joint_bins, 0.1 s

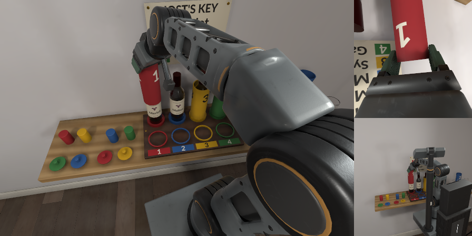R joints -4 -14 110 13 44 160, 475 60 306, 63 20 -75, -31 95 0, 66. Torso joints 369. Base. Camera 12 139 592, 59 -23 -77, -36 -93 0

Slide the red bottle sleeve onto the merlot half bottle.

128 129 136 130 120 125 153 128 128 128 128
